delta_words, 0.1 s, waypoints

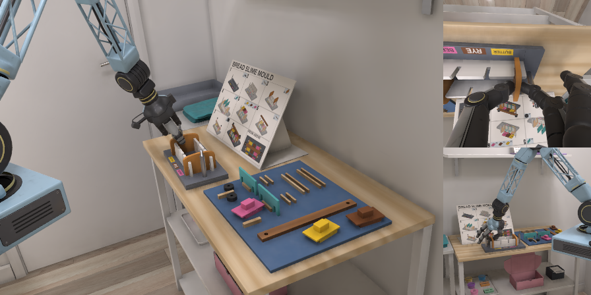R -208 550 1316, 36 90 25, -39 -10 91, 5, tips 0 -15 175, 30 94 176, 0 13 178, -30 94 176. Camera 633, -4 42 91, 99 11 0

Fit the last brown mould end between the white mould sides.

R right 1 ccw 1 open 2t500499499i500501500m500501500r500500500
